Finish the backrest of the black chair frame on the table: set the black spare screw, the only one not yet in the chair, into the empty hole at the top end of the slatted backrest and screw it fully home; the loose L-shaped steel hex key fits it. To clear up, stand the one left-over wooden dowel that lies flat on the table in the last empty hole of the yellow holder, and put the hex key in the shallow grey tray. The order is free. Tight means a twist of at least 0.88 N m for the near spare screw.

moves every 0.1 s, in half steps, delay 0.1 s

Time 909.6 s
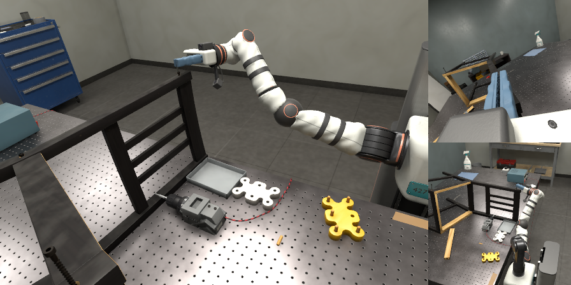C534 R466563451421489440439515578003e547606439

R504502499503504497500
R504504499503504495500
R503504497505504495500
R503502497506504493500
hold
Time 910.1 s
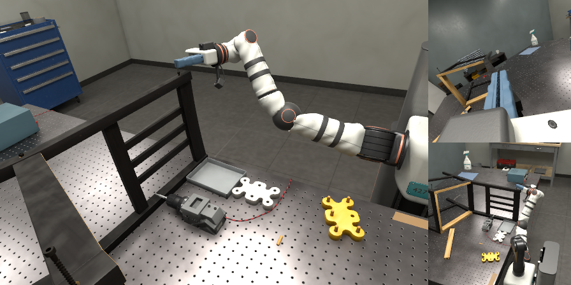C534 R466564451418494443443515581003e545608439

hold
hold
R500504498506500493500
R499506496509502486500
R499506494509504486500
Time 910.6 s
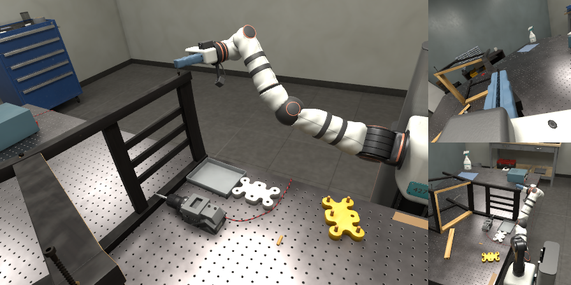C534 R466564450417501444445515582003e548600437

R499508496509506486500
R499508496509516488500
R499508498509528488500
R497508497509542490500
R499508498506552491500
